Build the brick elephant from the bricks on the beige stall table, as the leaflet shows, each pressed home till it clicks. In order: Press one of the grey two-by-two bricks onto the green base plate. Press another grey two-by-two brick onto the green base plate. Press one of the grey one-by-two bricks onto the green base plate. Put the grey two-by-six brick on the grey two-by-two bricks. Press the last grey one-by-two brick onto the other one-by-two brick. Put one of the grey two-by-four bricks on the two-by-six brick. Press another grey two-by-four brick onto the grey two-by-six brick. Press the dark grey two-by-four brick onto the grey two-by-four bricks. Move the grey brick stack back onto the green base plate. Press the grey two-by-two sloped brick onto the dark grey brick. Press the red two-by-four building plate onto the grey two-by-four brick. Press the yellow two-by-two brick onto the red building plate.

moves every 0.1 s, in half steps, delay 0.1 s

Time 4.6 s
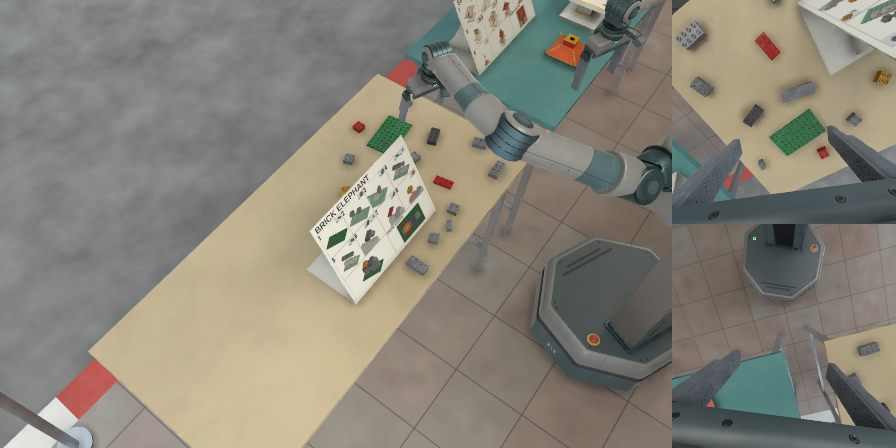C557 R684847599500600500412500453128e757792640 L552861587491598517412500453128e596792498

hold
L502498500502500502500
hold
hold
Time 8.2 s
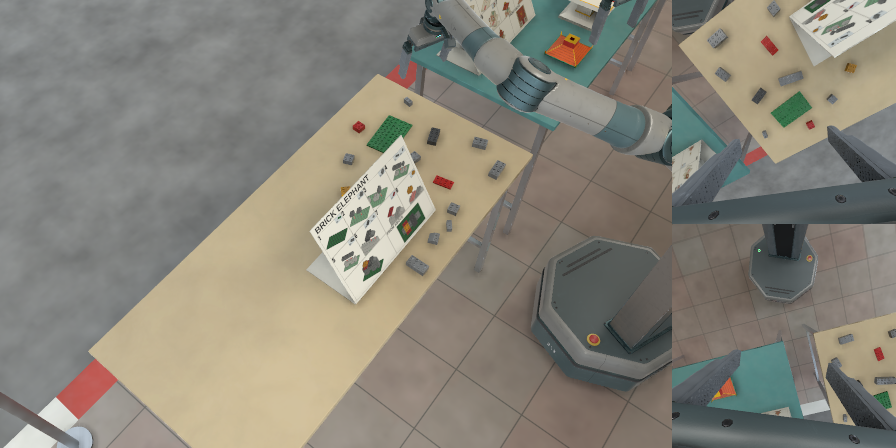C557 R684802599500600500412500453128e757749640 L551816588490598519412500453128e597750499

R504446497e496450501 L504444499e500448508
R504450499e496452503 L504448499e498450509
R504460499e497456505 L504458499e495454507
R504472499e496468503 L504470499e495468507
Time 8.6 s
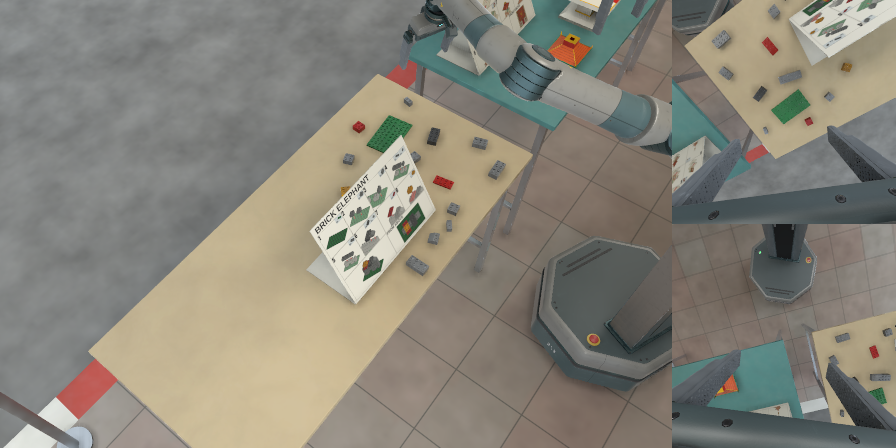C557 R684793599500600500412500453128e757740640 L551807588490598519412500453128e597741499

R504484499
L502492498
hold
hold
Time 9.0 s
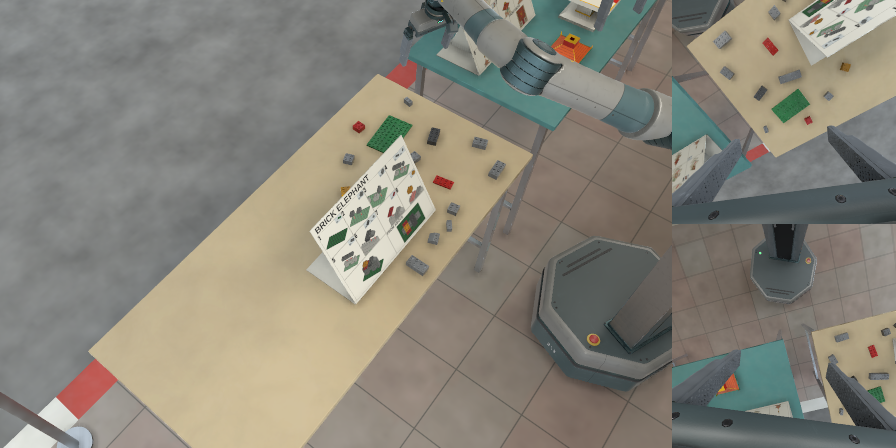C557 R684791599500600500412500453128e757735640 L550805588490598519412500453128e596737499

hold
hold
B501504501
L504496499 B502509504
B504516507
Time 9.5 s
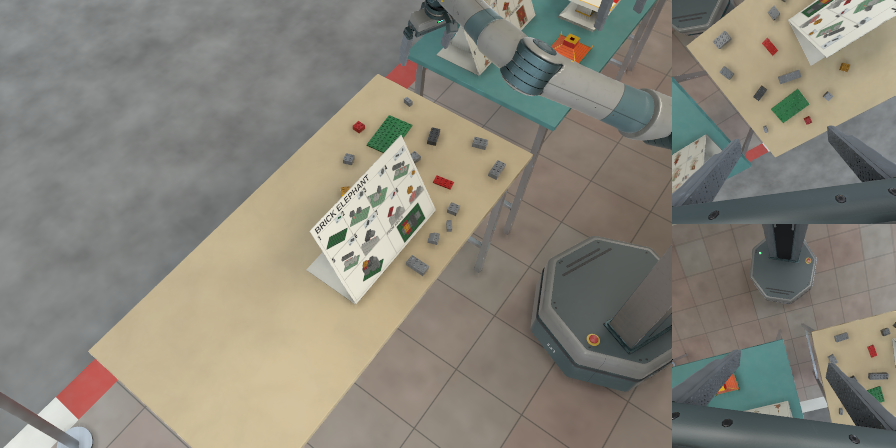C557 R684790599500600500412500453128e757735640 L550804588490598519412500453128e596737499

B506523509
B507530512
B508536514
B509541517
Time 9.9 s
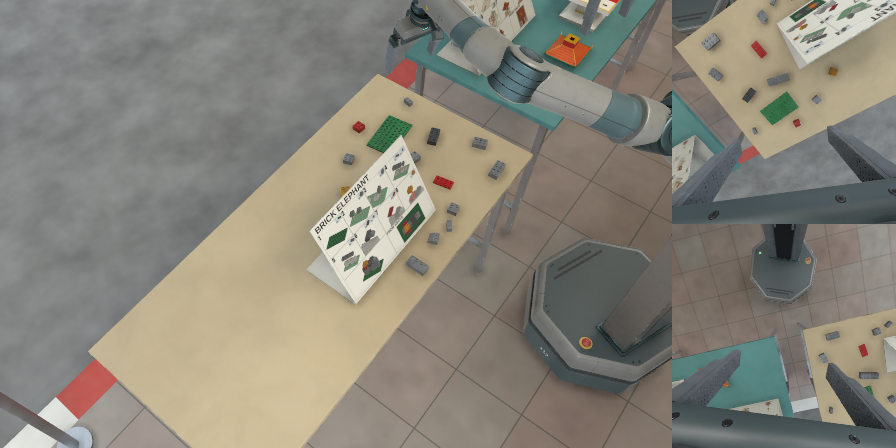C557 R671791594500600500413500451128e745735638 L538805579489598518413500450128e587737493

B511546518
B512551521
B513555522
B513559524
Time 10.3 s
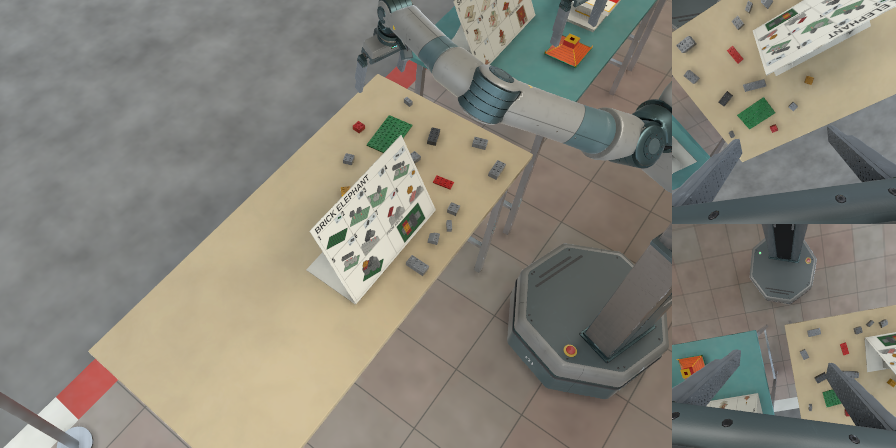C557 R647790584500600500416500446128e720735632 L515805562488598518416500446128e571737480

B514563525
B514566526
B515567527
B515568528
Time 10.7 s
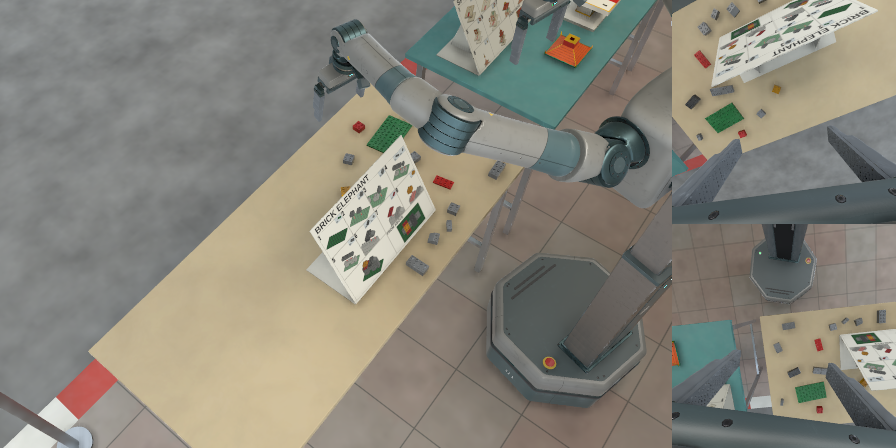C557 R617791569500600500420500440128e687735622 L486805538487598517420500440128e548737460

B515568528
B515568527
B515568527
B515567527
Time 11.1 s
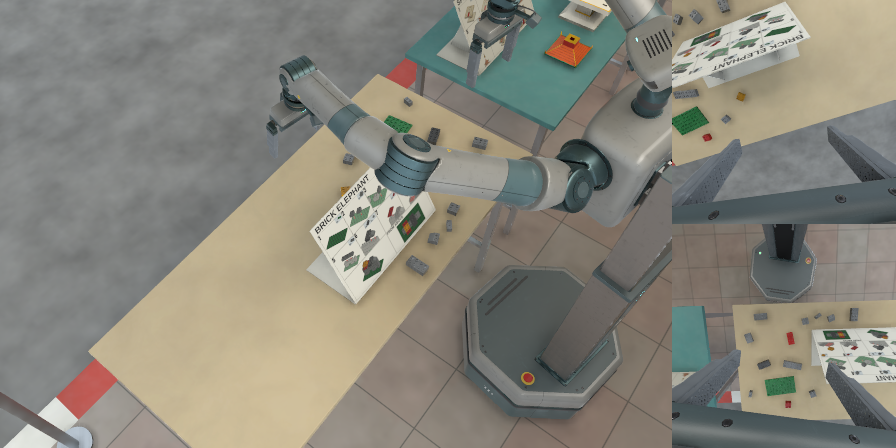C557 R585791551500600500425500434128e652735609 L458805509486598516425500434128e526737436

B515564526
B514561525
B513558524
B512555522
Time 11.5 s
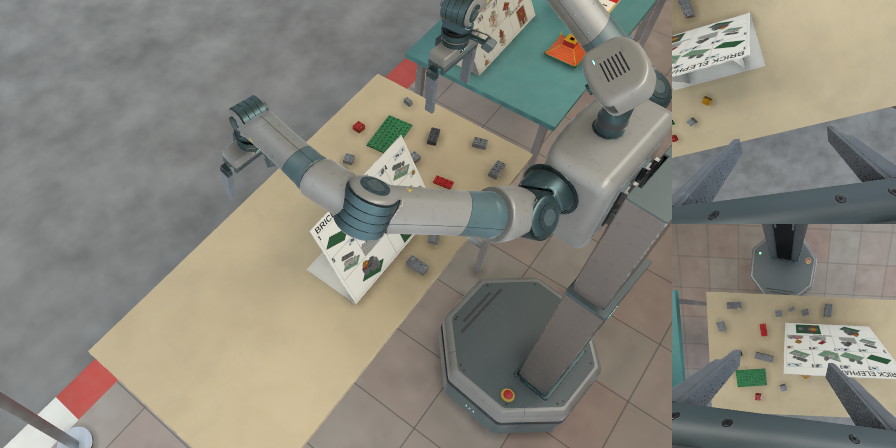C557 R557791531500600500430500429128e618735594 L433805480485598515430500428128e506737412

B512550520
B511545518
B509539516
B508534513
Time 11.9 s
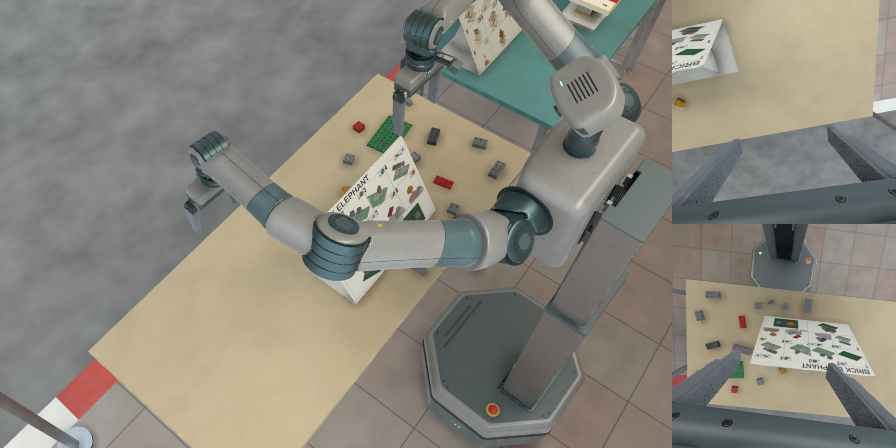C557 R536790514500600500434500425128e593735581 L415805457484598514434500425128e491736392

B506528511
B505521509
B503514506
R506498501 B502508503
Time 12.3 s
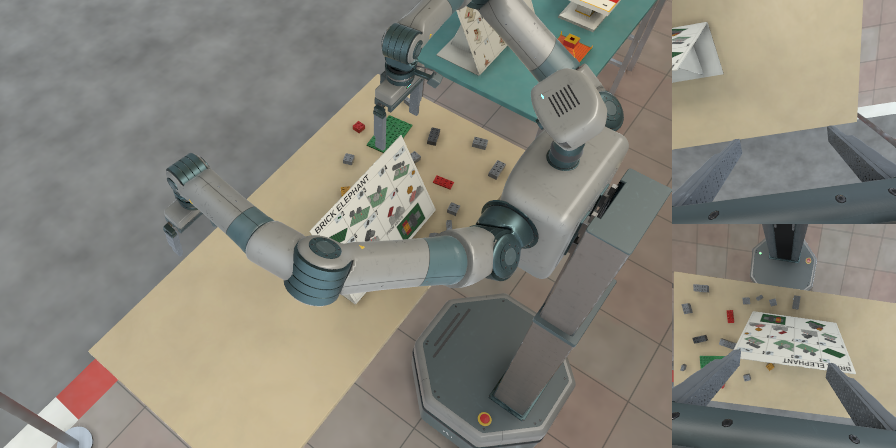C557 R526791505500600500436500423128e579735572 L407805444484598514437500423128e484736380

hold
hold
hold
hold
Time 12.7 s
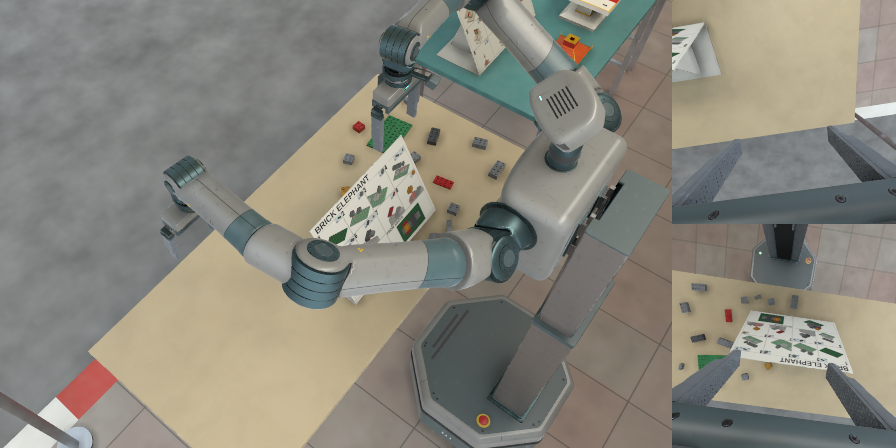C557 R525790504500600500437500423128e577735571 L406804443484598513437500423128e483736378

hold
E498500
E486504
E461510
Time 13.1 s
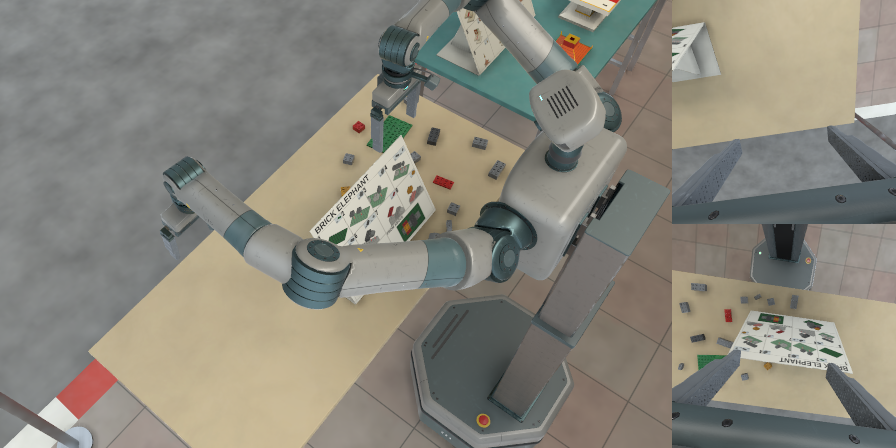C557 R524791504500600500437500423128e576735570 L406805442484598513437500422128e482737378

E429519
E395527
R504498500 E368534
E348539
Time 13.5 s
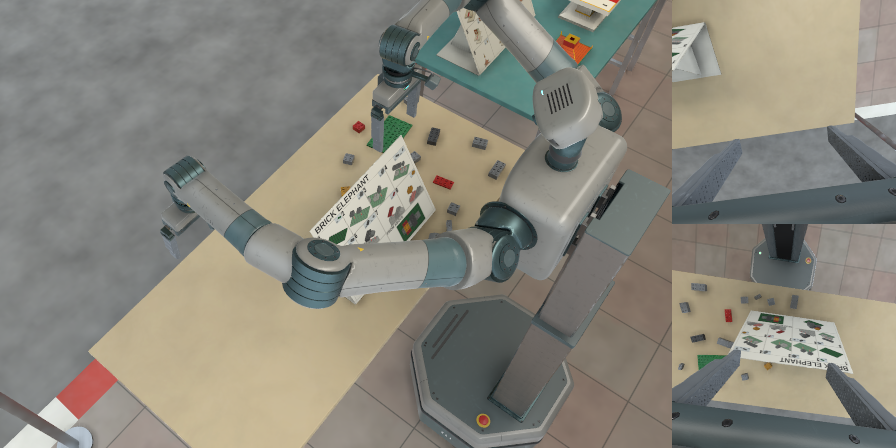C557 R525790504500600500437500423128e577735570 L406805443484598513437500423128e482737378

E338541
E339541
L505496502 E350539
E371534
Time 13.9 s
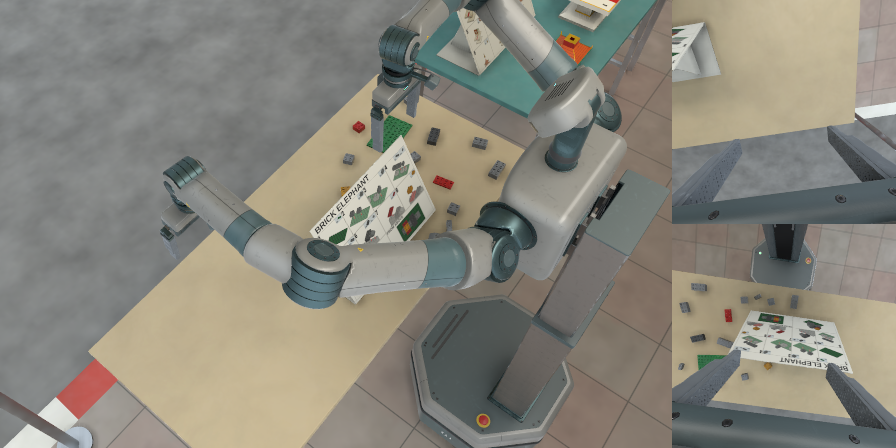C557 R525791504500600500437500423128e577735570 L406805443484598513437500423128e482737378

E400526
E435517
hold
hold
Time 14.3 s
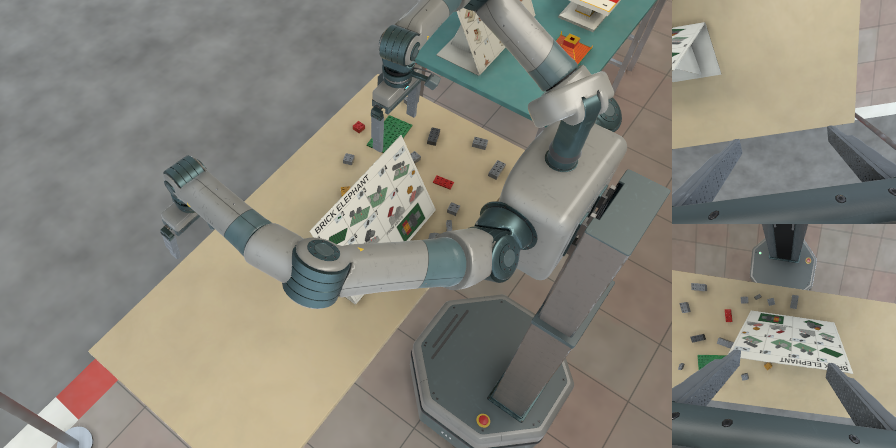C557 R525790504500600500437500423128e577735570 L406805443484598513437500423128e482737378

hold
hold
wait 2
R513516505500500500460
R522540509500498500460
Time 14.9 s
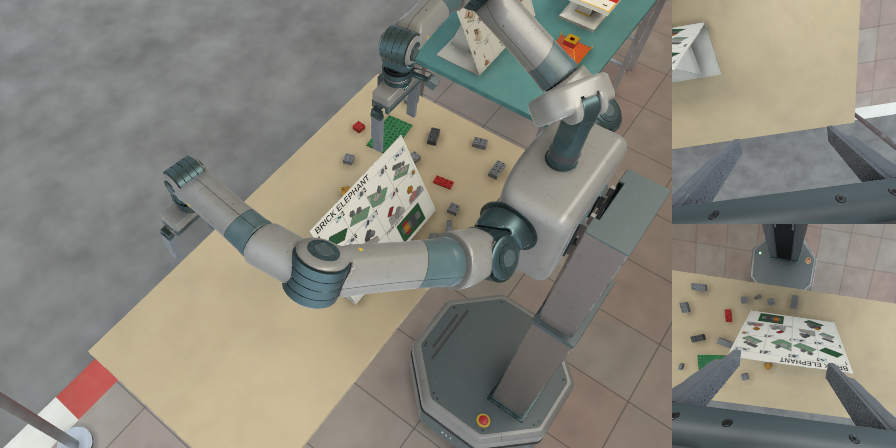C557 R525790504500600500437500423128e577735570 L406805443484598513437500423128e482737378

R543578517500496500460
R557610525500494500464
R570634531500494500500e517572563
R573646532500494500500e519578564
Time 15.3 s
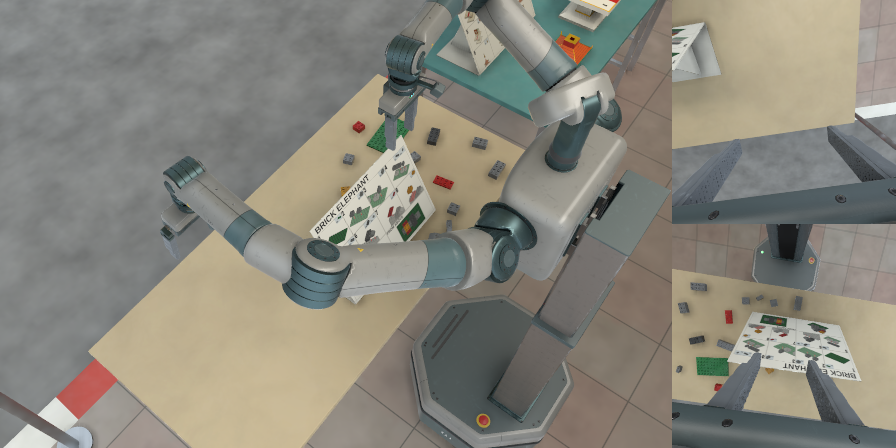C557 R530801506500600500438500422054e578741576 L406805443484598513437500423128e482737378

R576648531500494500500e521580560
R577648529500494500500e520588558
R577648529500492500500e519594553
R576650531500492500500e522600552
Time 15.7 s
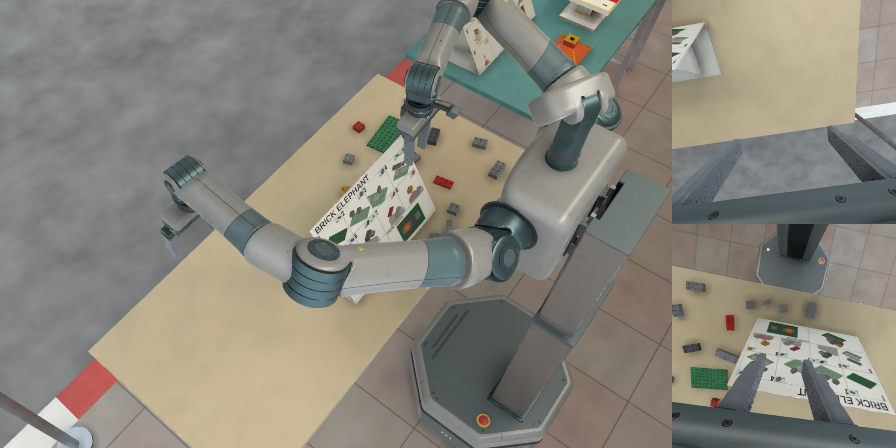C557 R541825512500600500441500420054e581754586 L406805443484598513437500423128e482737378

R576650531500492500500e523604548
R576648531500494500500e527610545
R576648531500494500500e531612541
R576648531500494500500e538616539
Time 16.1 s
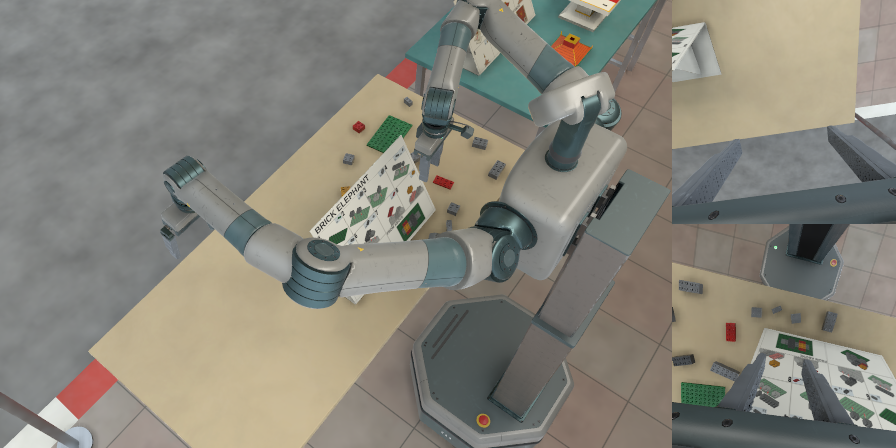C557 R553851517500600500444500417054e585770594 L406805443484598513437500423128e482737378

R574650530500492500500e544620535 Le498502506
R574648530e552622532
R574648530500492500500e560620529
R572646529e566616525
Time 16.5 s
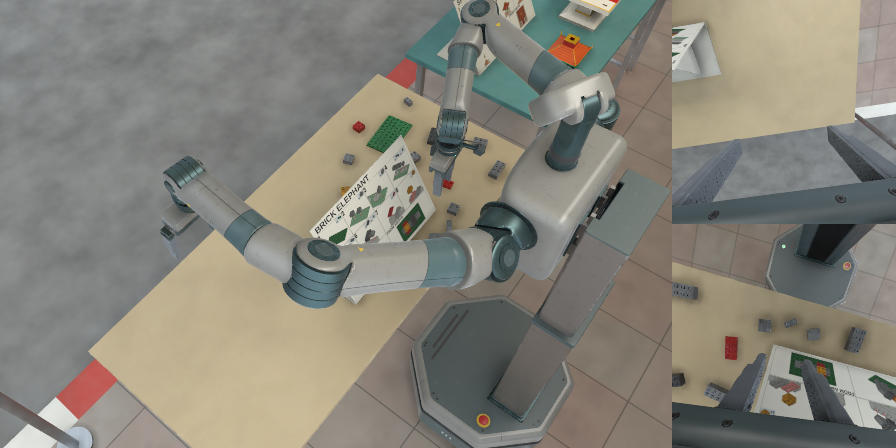C557 R565876522500600500447500415054e592790600 L406805443484598513437500423128e482737378

R565634526500494500500
R554616522
R537586515502496501500
R522558509
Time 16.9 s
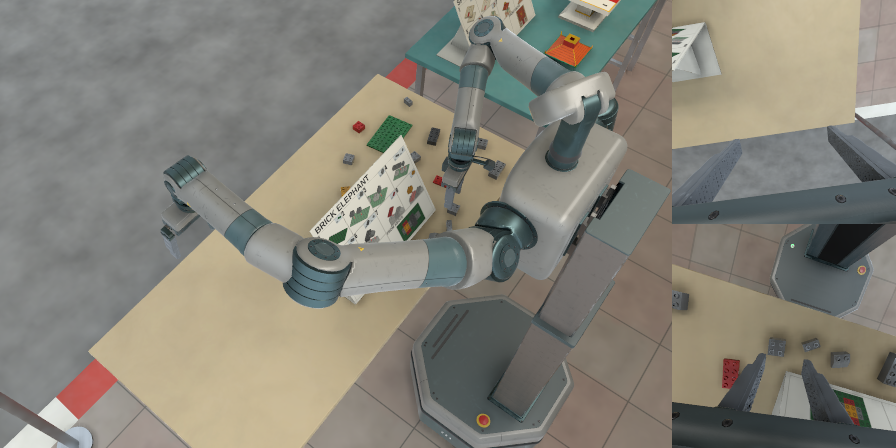C557 R575899526500600500450500413054e602808603 L406805443484598513437500423128e482737378

R511532505
hold
hold
hold
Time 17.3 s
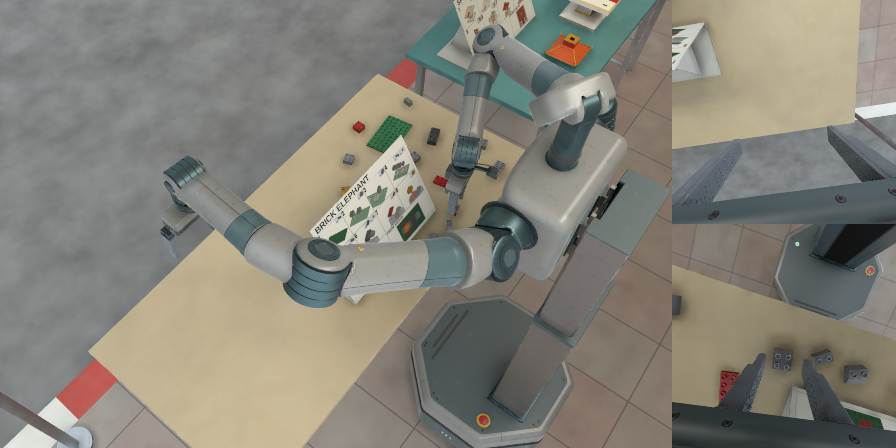C557 R578906527500600500451500413054e605814603 L406805443484598513437500423128e482737378

hold
hold
R503498499
R504496500
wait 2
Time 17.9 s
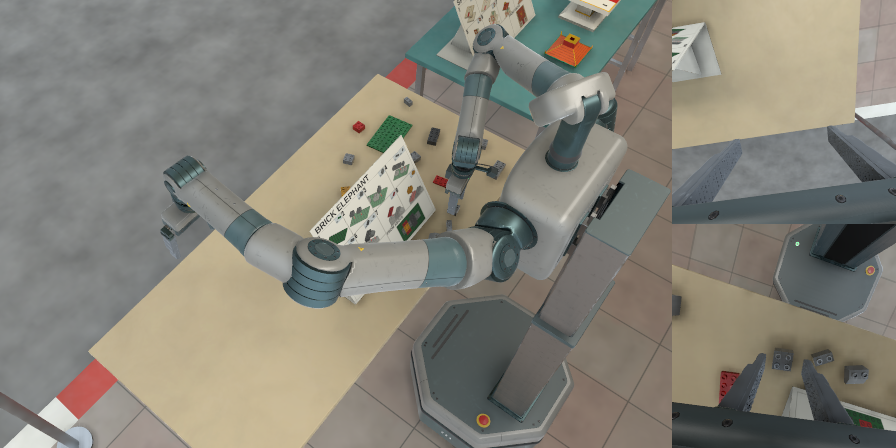C557 R578906527500600500451500413054e605814603 L406805443484598513437500423128e482737378

hold
hold
R501514503
R498530506497502501500
R498540506
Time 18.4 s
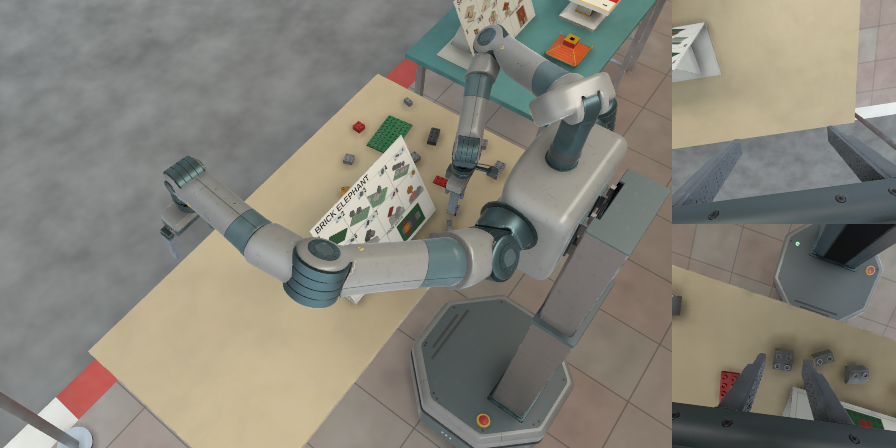C557 R578907528500600500451500413054e605814603 L406805443484598513437500423128e482737378

R498540504
R502528501
R502518501
hold
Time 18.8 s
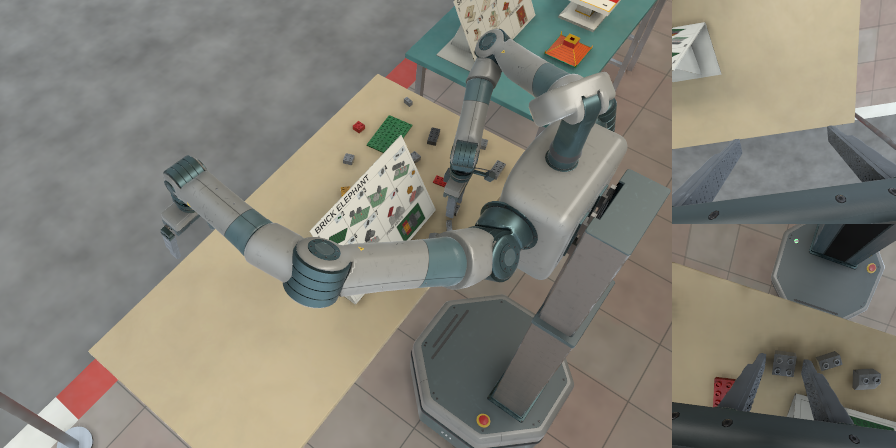C557 R578913528500600499450499413054e607818603 L406805443484598513437500423128e482737378

R502504501500500500460
R504500502500500500460
R504500500500500500460
R503498499502500501490
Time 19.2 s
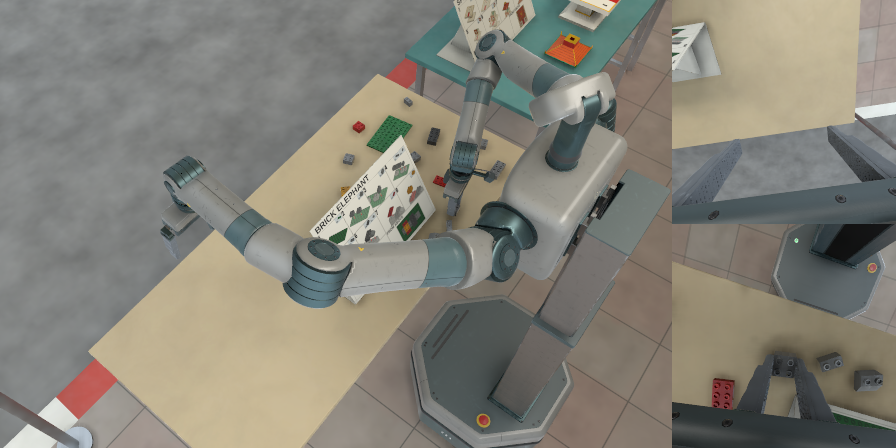C557 R578914528500600499450499413031e608819603 L406805443484598513437500423128e482737378

R503496499502500501490
R502482501500500500490
R501466507500502500500
R497448529500512500500e516450519
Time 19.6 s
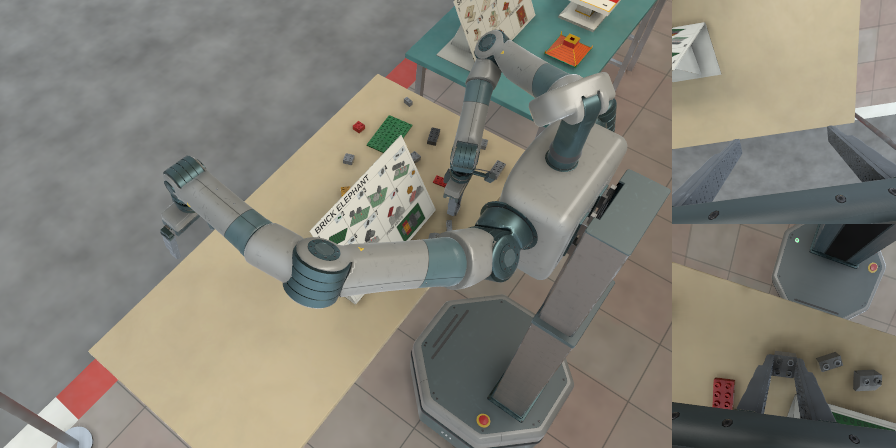C557 R578913528500600500450500413031e607819603 L406805443484598513437500423128e482737378

R492444557500526500500e540438529
R483452595500544500500
R479468625500558500500
R475484645500568500500
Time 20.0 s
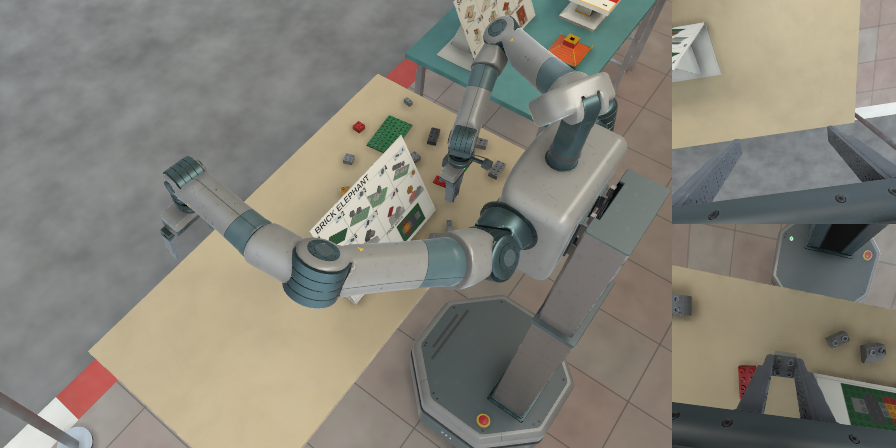C557 R576905538500600500437500422031e613810607 L406805443484598513437500423128e482737378

R472492653500572500500
R467496655502572501500
R463498654502572501500e562476512
R454498650502572501500e540482508
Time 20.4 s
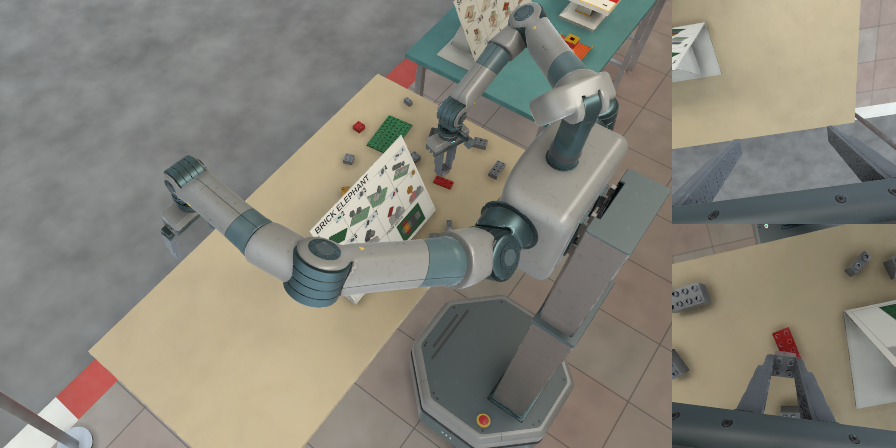C557 R570903563500600500412500453031e630803612 L406804443484598513437500423128e482737378

R443498645501574503500e512486503
R430496640501574503500 L503498499
R419496635502574501500
R412496631502572501500
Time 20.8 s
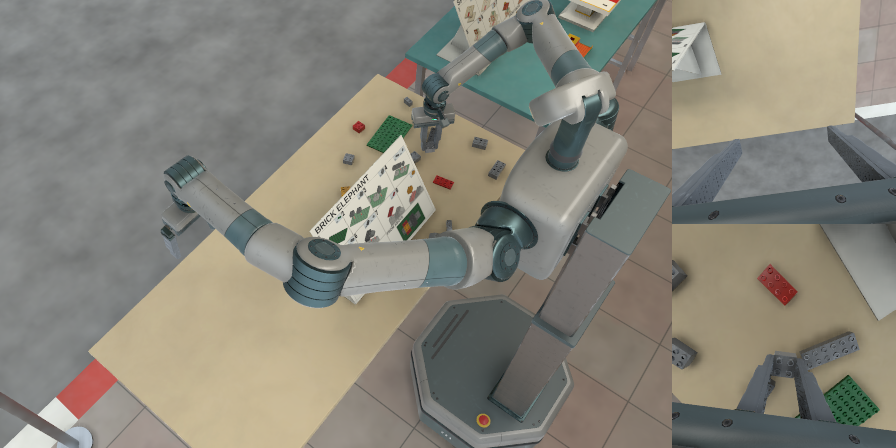C557 R561903587500600499400500494031e635801613 L406805443484598513437500423128e482737378

R412498626502570501500
R416500617502566501500
R425506605502560501500
R437516587504550502500
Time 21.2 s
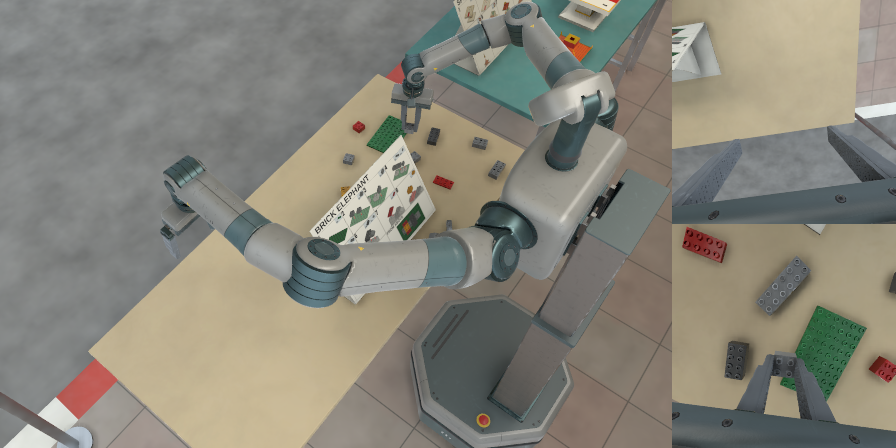C557 R546903608500600499406501533031e626802612 L406805443484598513437500423128e482737378

R452526565504538502500
R471530540504524502500
R485530520502512501500e469520487
R497522507e481510492
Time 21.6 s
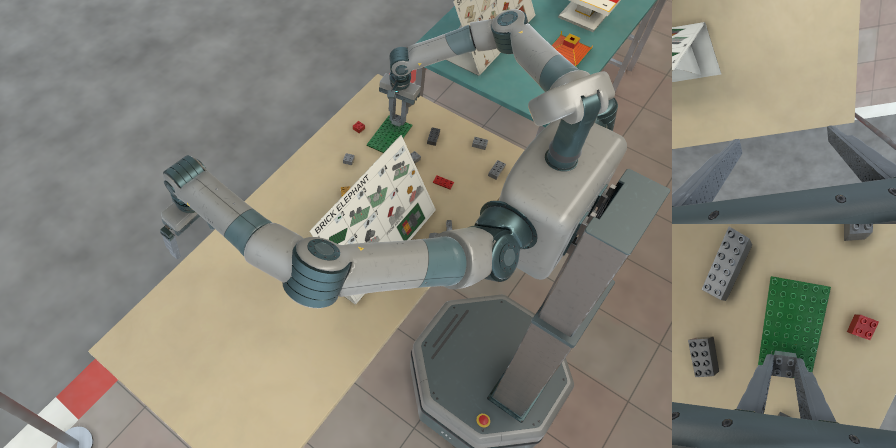C557 R538907619500600500415500553031e617806609 L406805443484598513437500423128e482737378

R502512501
hold
hold
hold
hold
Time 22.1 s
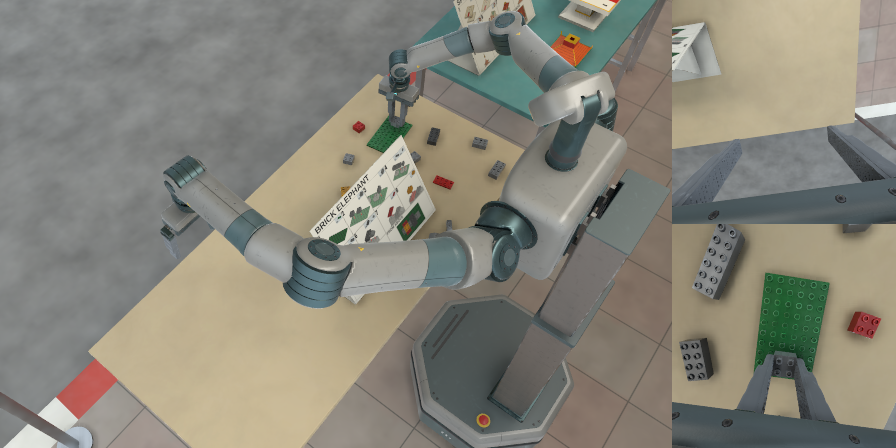C557 R538910619500600500416500553031e615807608 L406805443484598513437500423128e483737378

hold
R502504501
R501508503500502500500
R501510503
R501510503
R503506499
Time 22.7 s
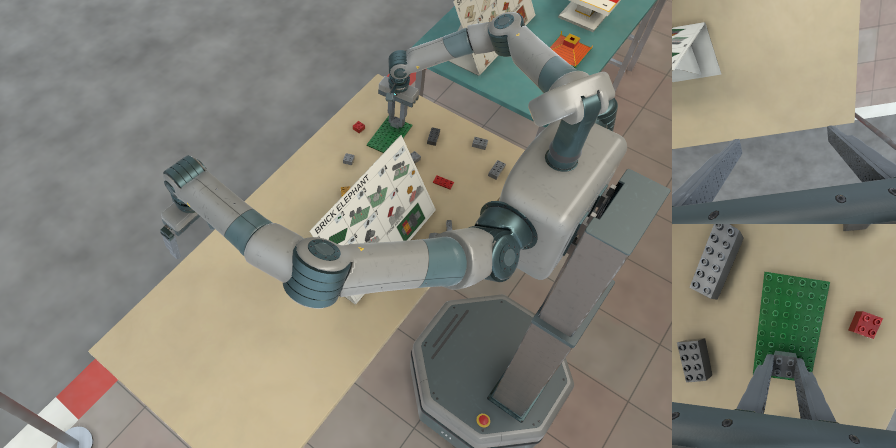C557 R538911619500600500416500554031e615808608 L406805443484598513437500423128e482737378

R505502498
R506500500
R505500504
R500500506
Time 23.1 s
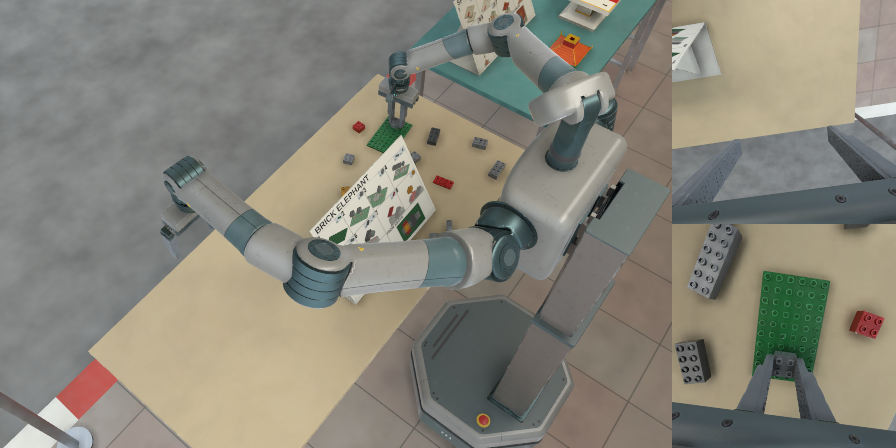C557 R538911619500600501416500554031e615808608 L406805443484598513437500423128e482737378

R495500502
R497498497
R501500492
R506500496
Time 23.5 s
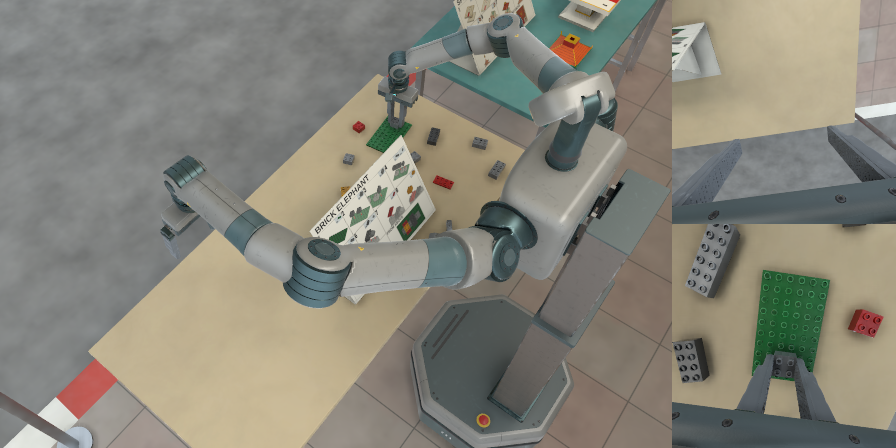C557 R537912620500600500416500554031e614809608 L406805443484598513437500423128e482737378

R506502500
R506512502
R504520502
R504522502
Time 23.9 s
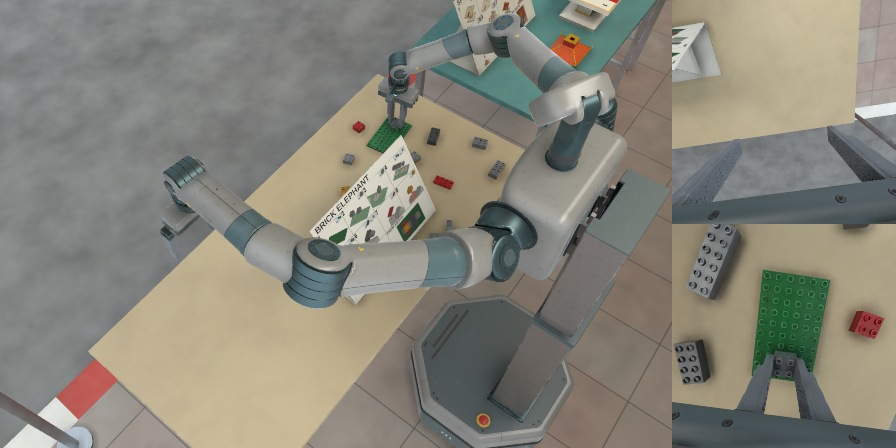C557 R538912619500600500416500554031e615809608 L406805443484598513437500423128e482737378

R504518502
R504508502
R504500502
hold
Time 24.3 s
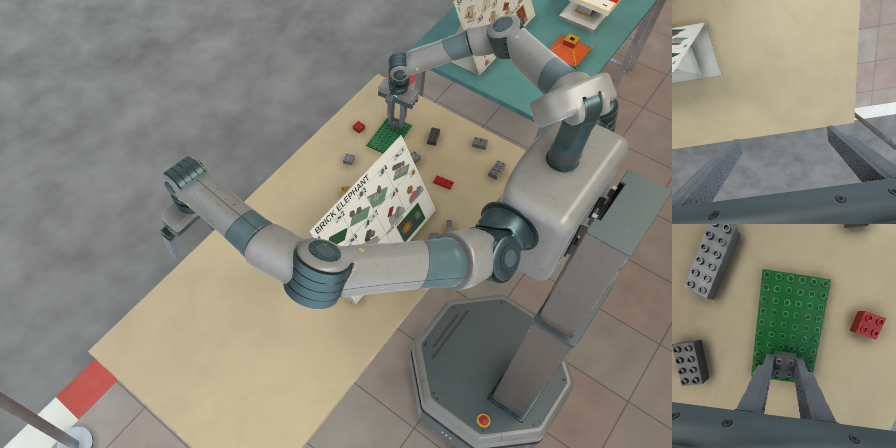C557 R538913619500600500416500554031e614809608 L406805442484598513437500423128e482737378

R504498502
hold
hold
R504498500500500500515
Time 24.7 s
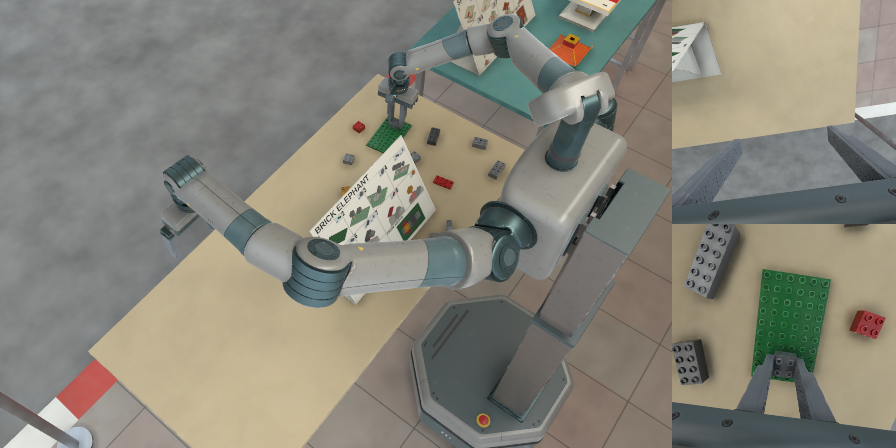C557 R538913620500600500416500554031e615809608 L406805443484598513437500423128e482737378

hold
hold
hold
R501490498
R501472498
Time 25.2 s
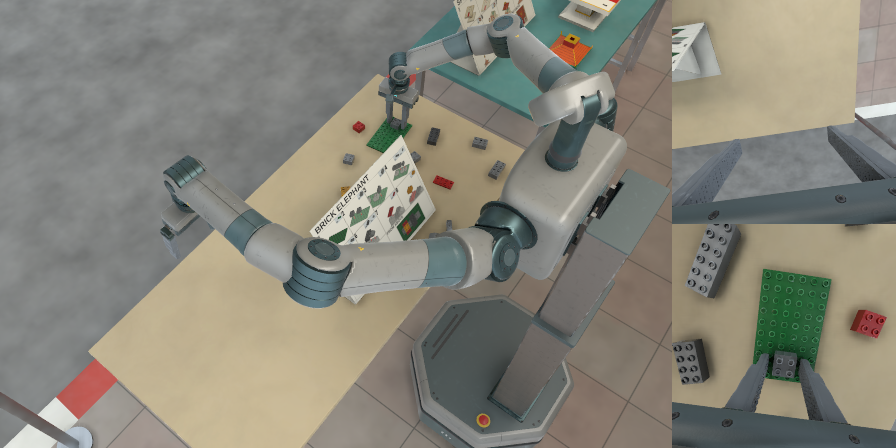C557 R538913620500600500416500554046e615809608 L406805443484598513437500423128e482737378

R491456490500498500500
R472448473500496500500
R443454449500490500508
R415466422500486500500
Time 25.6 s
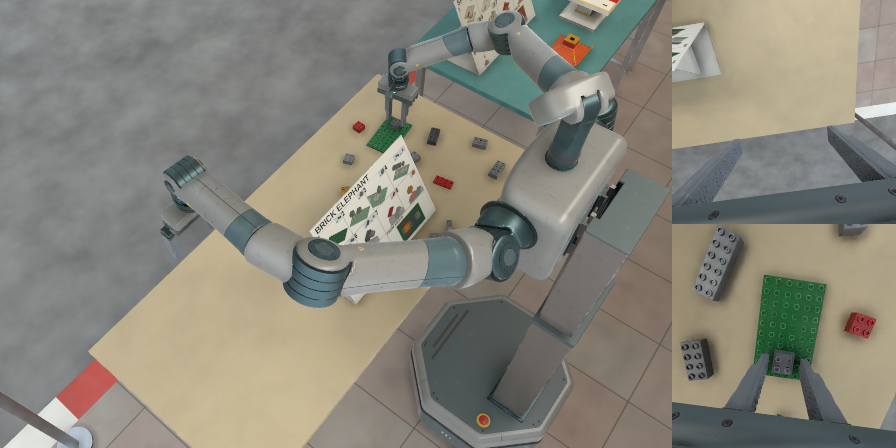C557 R536907619500600500416500554046e615806608 L406805443484598513437500423128e482737378

R394478405500482500500
R385490395500482500500
R382496392500482500500
R383500394500482500500e381512428
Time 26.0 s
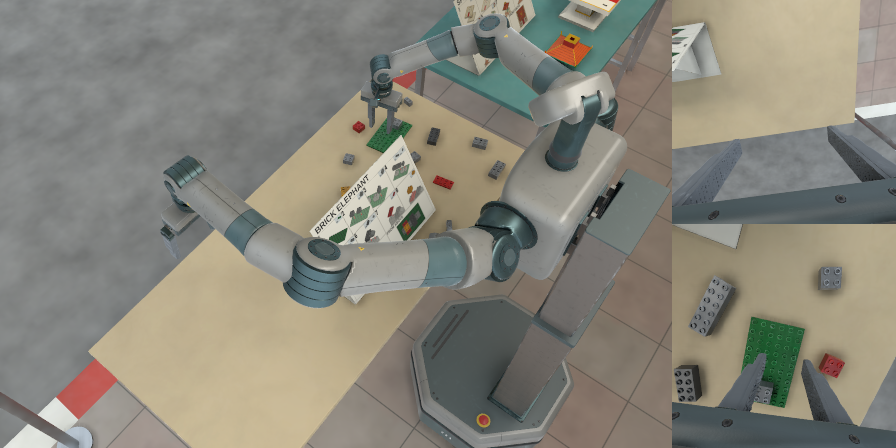C557 R520903605500600500411500546054e601805603 L406805443484598513437500423128e482737378

R391504402499482502500e384514425
R405508414499484502500
R428514434499488502500
R453518455
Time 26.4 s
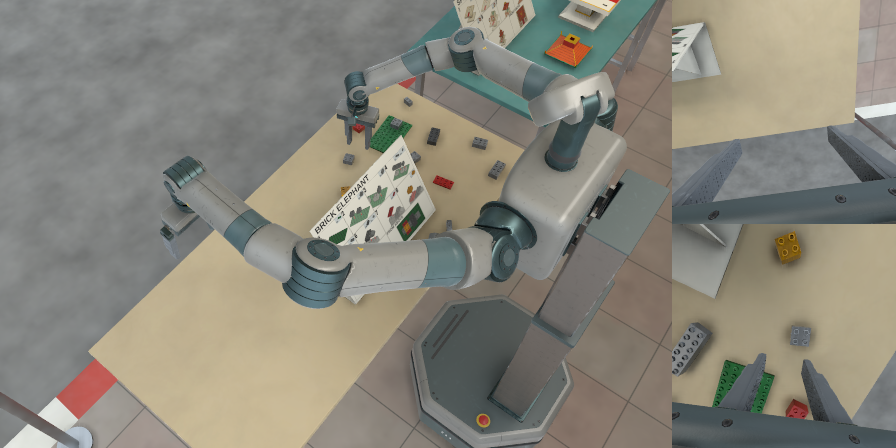C557 R502904588500600500407500537054e582807592 L406805443484598513437500423128e483737378

R476514475501496503500
hold
R501502498
R504500500500500500500
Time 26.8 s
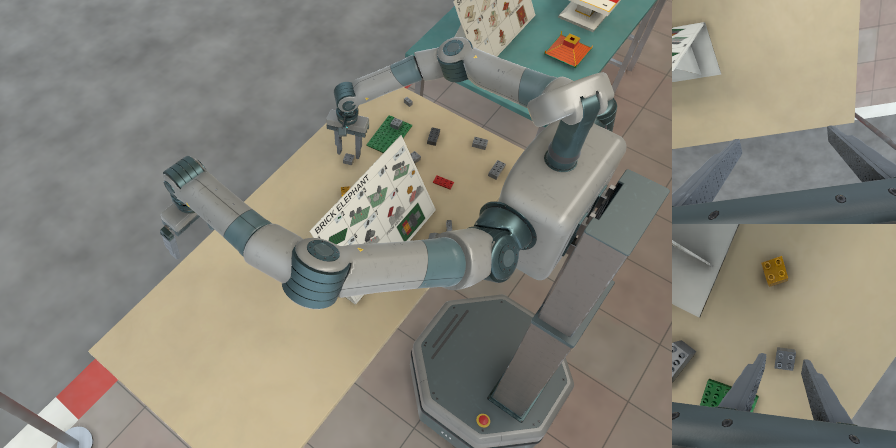C557 R495906582500600500406500533054e576810586 L406805443484598513437500423128e483737378

hold
hold
R501512503
R500526506
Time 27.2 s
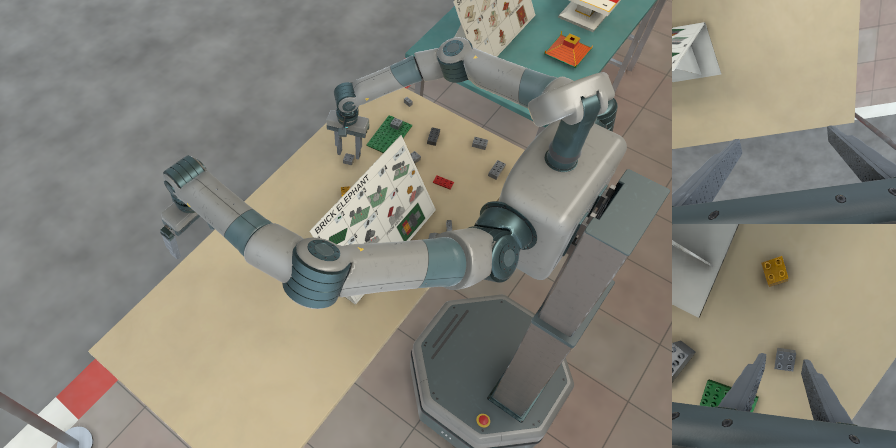C557 R495907582500600500406500533054e576810586 L406805443484598513437500423128e483737378

R500538504
R501536503
R502526501
R504516502
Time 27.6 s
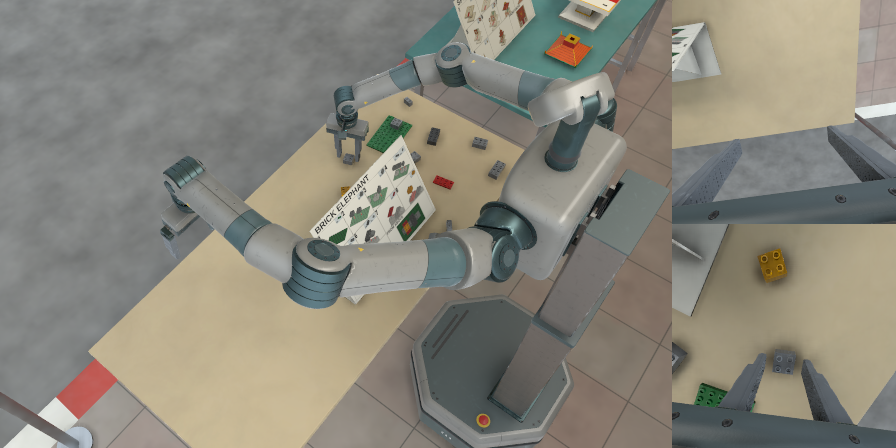C557 R495912583500600500406500533054e575813584 L406805443484598513437500423128e483737378

hold
R504502500500500500460
R503498499500500500460
R503498499500500500463
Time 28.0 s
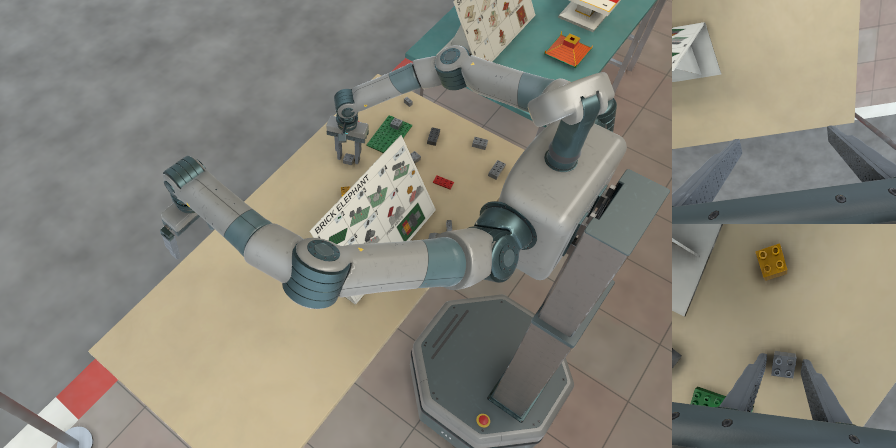C557 R495914583500600500406500533037e575815583 L406805443484598513437500423128e483737378

hold
R504496502
R504480502
R509464504
R529446518500506500500
